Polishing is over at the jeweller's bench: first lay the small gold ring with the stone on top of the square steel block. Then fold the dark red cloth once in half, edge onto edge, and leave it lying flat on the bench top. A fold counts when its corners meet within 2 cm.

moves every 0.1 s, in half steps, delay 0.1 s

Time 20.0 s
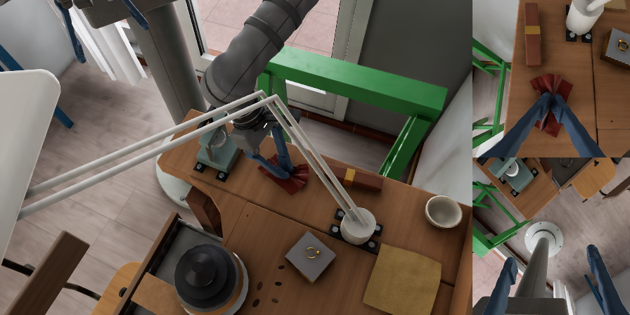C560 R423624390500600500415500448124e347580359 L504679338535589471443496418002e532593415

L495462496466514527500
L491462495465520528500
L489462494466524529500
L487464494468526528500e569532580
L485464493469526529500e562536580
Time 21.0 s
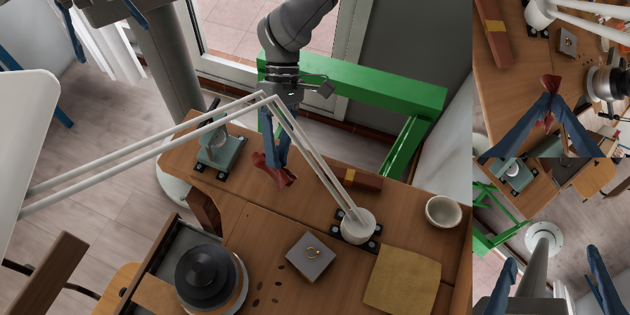C560 R423624390500600500415500448124e347580359 L499665335485572432436441451002e558604443

L481494492477528535500
L481496492479528537500
L482498493480526538500
L486500492481524536500
L491500493484520530500
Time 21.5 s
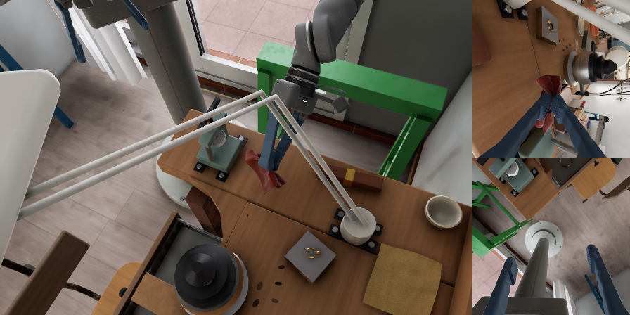C560 R423624390500600500415500448124e347580359 L494665334455554429446420473002e562614452

L494500495486514524500
L495500496490508515500
hold
L498498499
hold
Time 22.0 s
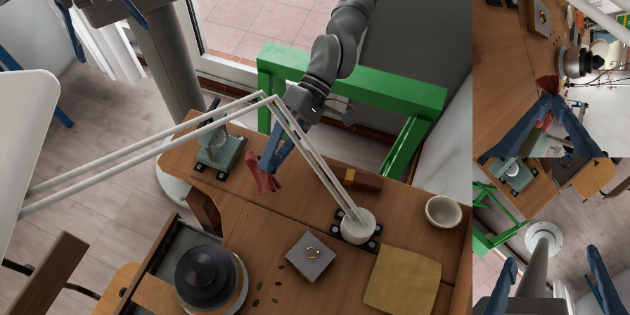C560 R423624390500600500415500448124e347580359 L493665333443542429456412483002e562624455

L499500502
hold
hold
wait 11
L495508496498504506500
L492518494496506512500
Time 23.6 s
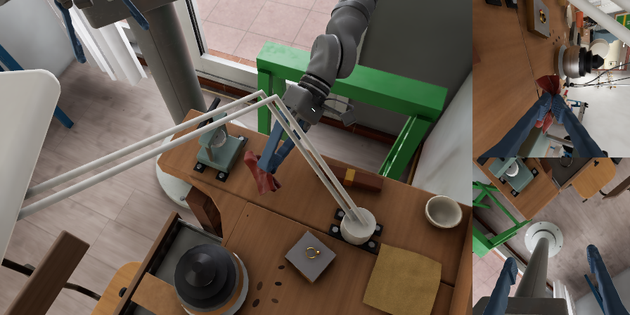C560 R423624390500600500415500448124e347580359 L493665333443542429456412483002e562624455

L497536495493506518500
L506546502494502521500
L528544517493496518500
L543536529496490512500
L549522531495490506500
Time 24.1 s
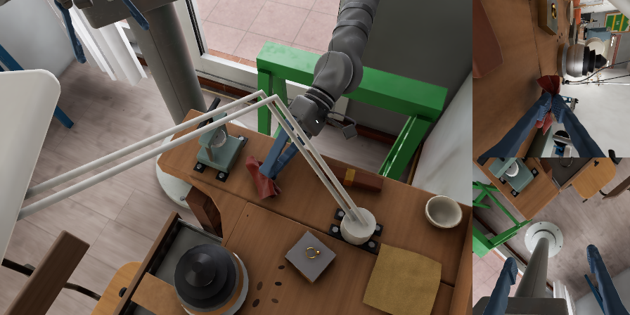C560 R423624390500600500415500448124e347580359 L495672333437532429466407487002e560638458

L542512528498492503500
L525504517
hold
hold
hold
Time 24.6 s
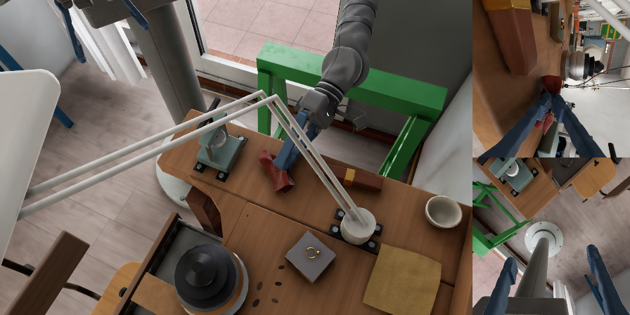C560 R423624390500600500415500448124e347580359 L501674338440530426469406487002e561641466

hold
hold
hold
hold
hold
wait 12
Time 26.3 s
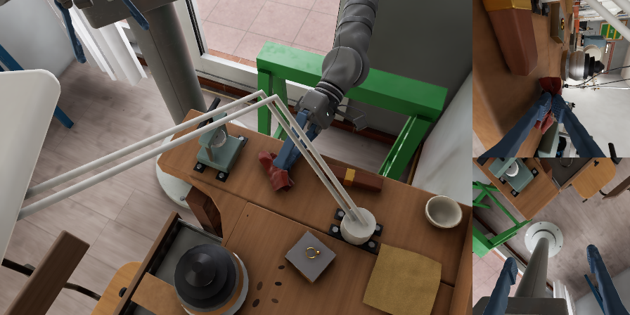C560 R423624390500600500415500448124e347580359 L501674338440530426469406487002e561641466

hold
hold
hold
hold
hold
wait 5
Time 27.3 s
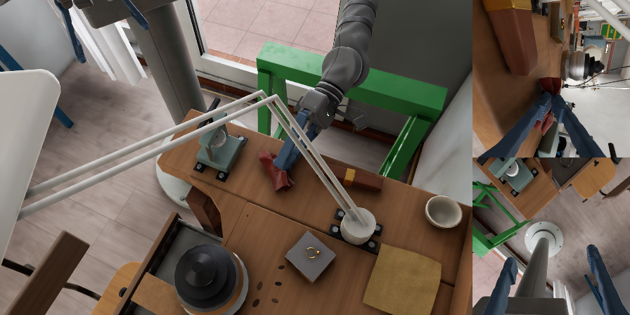C560 R423624390500600500415500448124e347580359 L501674338440530426469406487002e561641466

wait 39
L503506505
L507512511501498498500
L512516517501494498500
L514514521502492497500
L516510525502488494500
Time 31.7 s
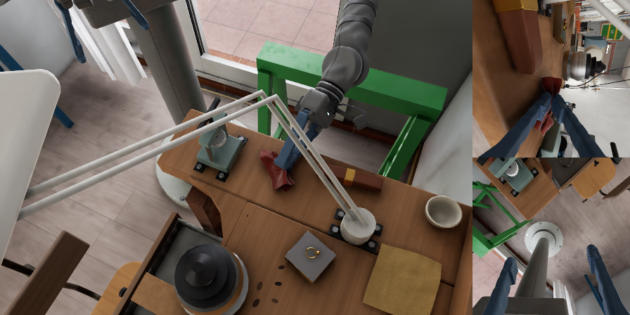C560 R423624390500600500415500448124e347580359 L502676339441531425468406486002e561641467

L517504527502484494500
L520502529501482496500
L519500528501484498500
L512498520500488500500
L507498511
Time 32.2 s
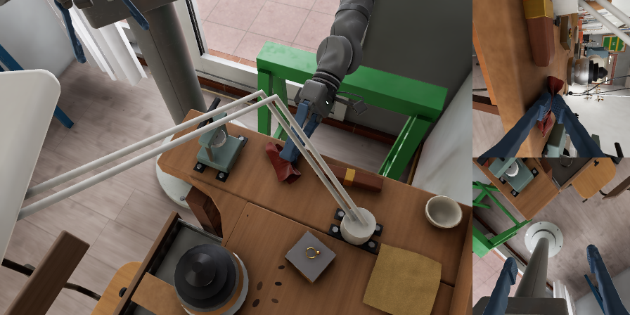C560 R423624390500600500415500448124e347580359 L506677345450533420467407482002e565633473

hold
hold
hold
hold
hold
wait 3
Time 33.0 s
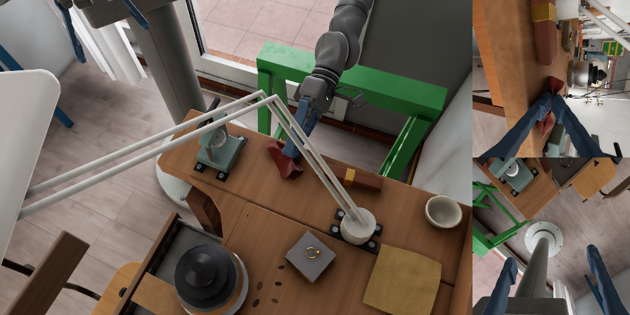C560 R423624390500600500415500448124e347580359 L507677346453533418468407481002e565631474

hold
hold
hold
hold
L500500500
hold
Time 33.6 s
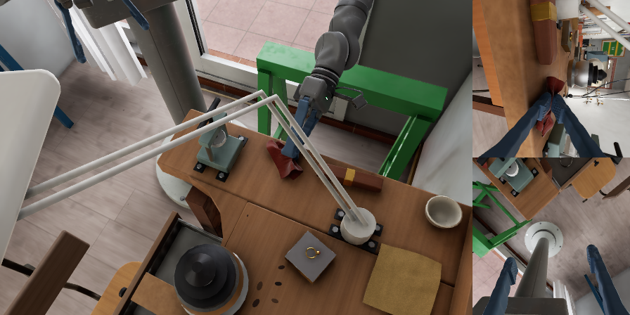C560 R423624390500600500415500448124e347580359 L507677346453533419468407481002e565631474

hold
hold
hold
hold
hold
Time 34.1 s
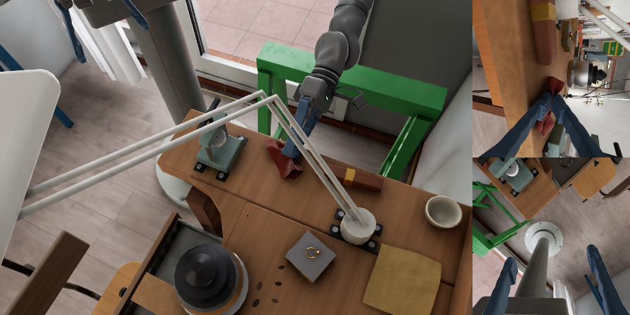C560 R423624390500600500415500448124e347580359 L507677346453533418468407481002e565631474

hold
hold
hold
hold
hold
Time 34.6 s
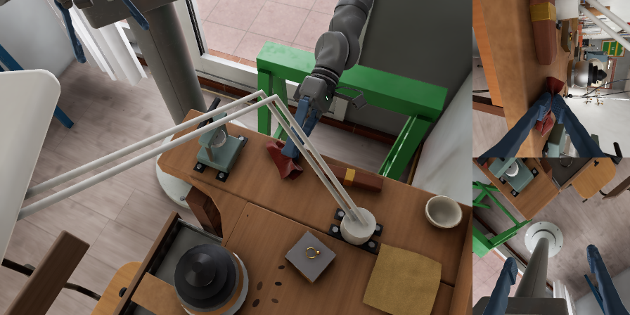C560 R423624390500600500415500448124e347580359 L507677346453533419468407481002e565631474

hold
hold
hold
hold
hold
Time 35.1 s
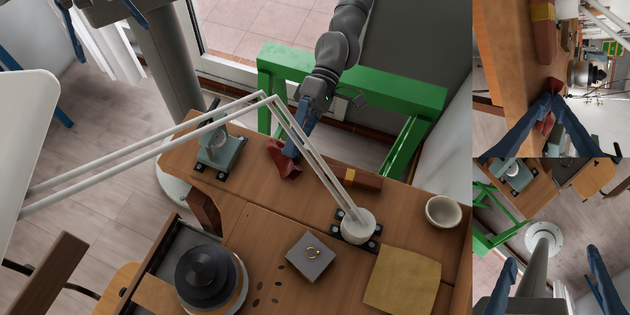C560 R423624390500600500415500448124e347580359 L507677346453533418468407481002e565631474

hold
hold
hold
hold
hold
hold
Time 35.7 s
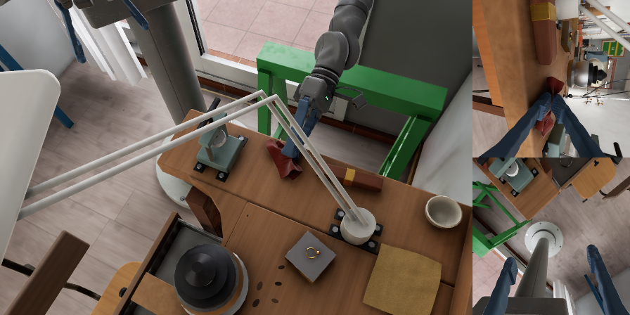C560 R423624390500600500415500448124e347580359 L507677346453533419468407481002e565631474

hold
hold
L500496503500500500512
L500492503500500500516
L502490504
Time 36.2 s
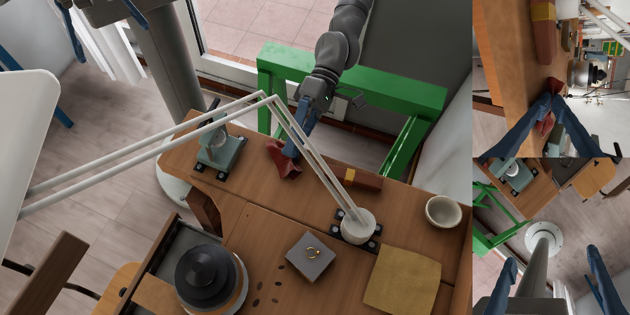C560 R423624390500600500415500448124e347580359 L507677346453533419468407481002e565631474

L503492505
L508496509501500498500
L512496514502500497500
L512492520505502494500
L514488524506504489505
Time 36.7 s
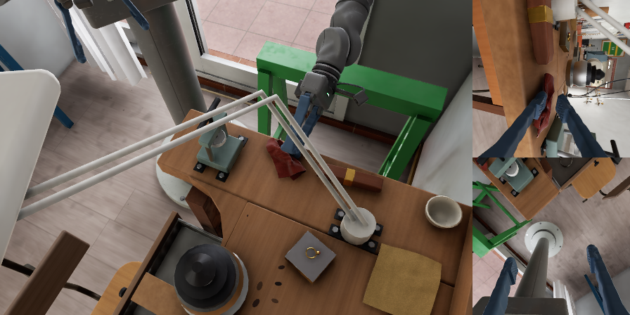C560 R423624390500600500415500448124e347580359 L508675348453534419467408481018e566629476

L515480530511506483500
L517472534516506474511e510420510
L514464527518504468500e508416503
L509464517521502463509e502428491
L503466502523500462500
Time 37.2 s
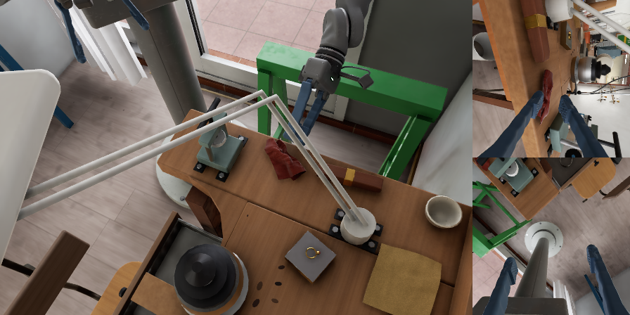C560 R423624390500600500415500448124e347580359 L510671354455546423455414475029e568616478

L496470492523500462510
L491478483523498462500
L487484477523496462506
L486492476520496462500
L486494476519496464500
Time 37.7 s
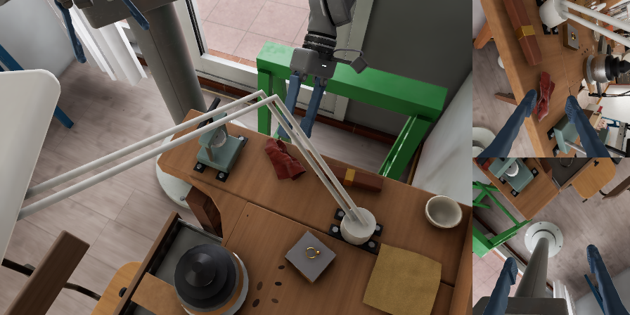C560 R423624390500600500415500448124e347579359 L509665352471567432434434463054e567605469

L489496481515496471500
L491496485512496479500
hold
hold
Le495490493
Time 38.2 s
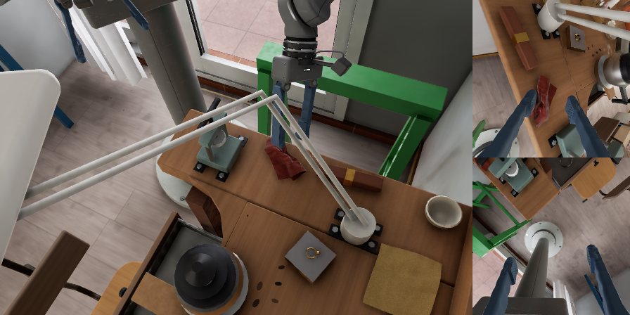C560 R423624390500600500415500448124e347579359 L507664349487578439424452455054e563598456

hold
hold
hold
hold
L497502498501502496505
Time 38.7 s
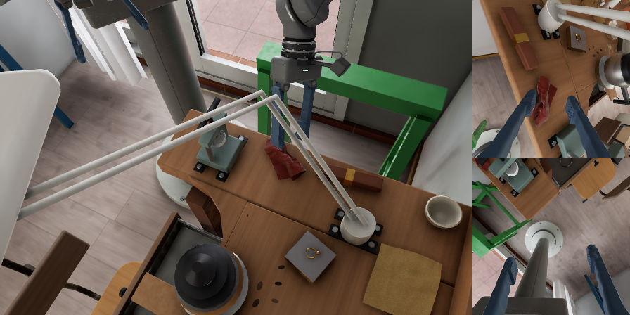C560 R423624390500600500415500448124e347580359 L507664348487578439424453455054e562596455

L492504497503504490510
L488506493505508481500
L483508492506512474514
L477510490506516467500
L476512489509516463505
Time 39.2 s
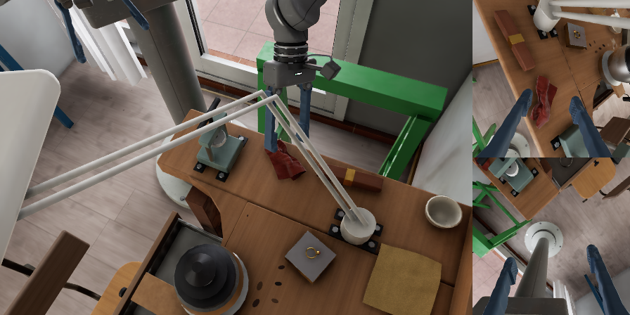C560 R423624390500600500415500448124e347580359 L505665347493581442418462458068e560594451

L474512487507516462500
L476512489507516462503
L476510489509516463500
L477510490507516465500
L482508491507512472500e453466450
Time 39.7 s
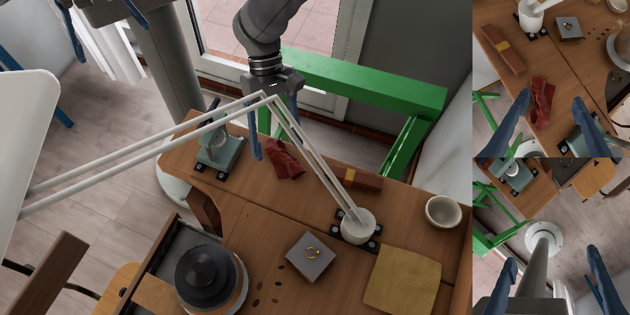C560 R423624390500600500415500448124e347579359 L500668345508584446406488467076e551587437

L487506494503508480500
L492504497502504488500
hold
hold
hold
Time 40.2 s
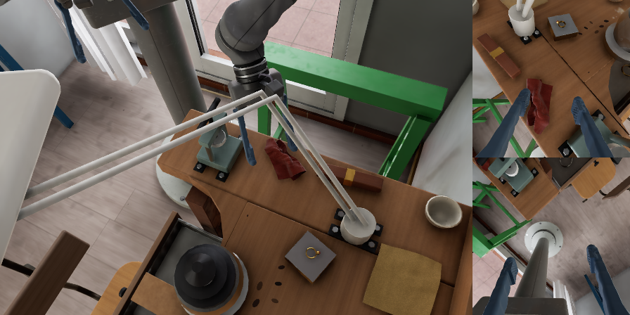C560 R423624390500600500415500448124e347579359 L498669344516584448404500471076e544582430

L500508503506500502460
L499516504510500503460
L499524504510500503460
L498526503
L499528502504500501460
L500530500502500501473
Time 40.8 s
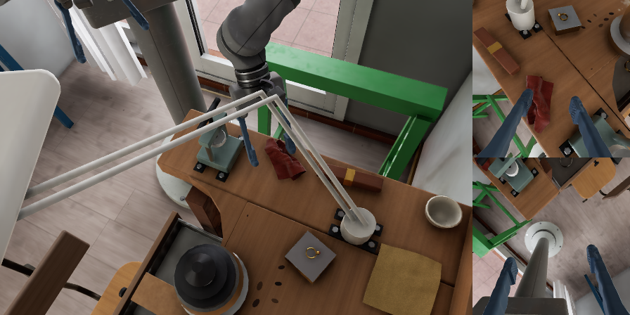C560 R423624390500600500415500448124e347580359 L498672344515586452404500471056e544584429

L500530500
L500528500
L502522501
L500518500
L500512500
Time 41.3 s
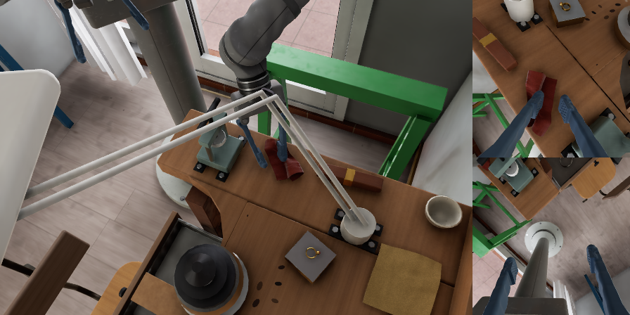C560 R423624390500600500415500448124e347580359 L498678345514587452404500471029e544587428

L500510500
hold
hold
L500508500500502500490
L498508499500500500482
hold
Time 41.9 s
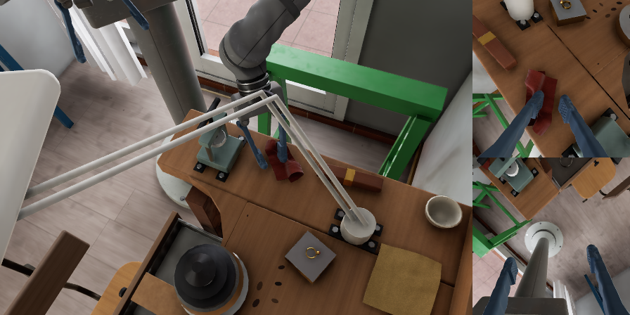C560 R422624390500600500415500448124e347580359 L498679345515587452404500471029e544588427

L496508499500500500480
L496506499
L496504499
L496504499
hold
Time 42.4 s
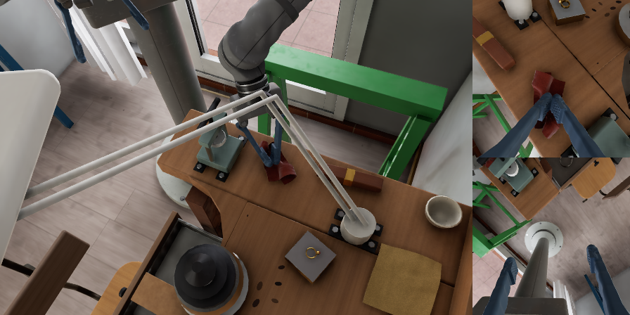C560 R423624390500600500415500448124e347580359 L497679344515586452404501471000e543588427

L496506499
hold
hold
hold
L507504498499500502500
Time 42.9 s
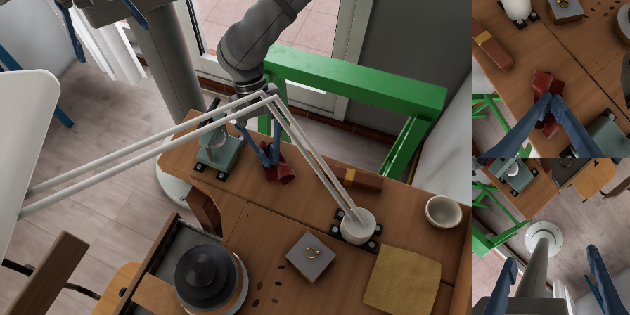C560 R423624390500600500415500448124e347580359 L496679344515586452404501471000e543588426

L514502496497500500500
L525502492493500499500
L533502488491500498500
L536502487491500498500
L532502489491500498530e512502514
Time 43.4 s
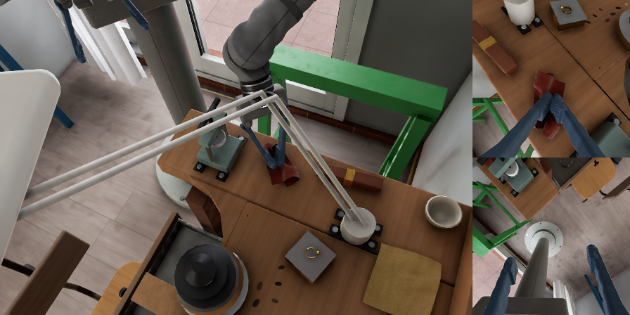C560 R423624390500600500415500448124e347580359 L500679343515585449404500472000e545589428

L523492493491500498500
L511484496491500495500
L497480495492500491500
L485482493496500486500
L481490492501500483500
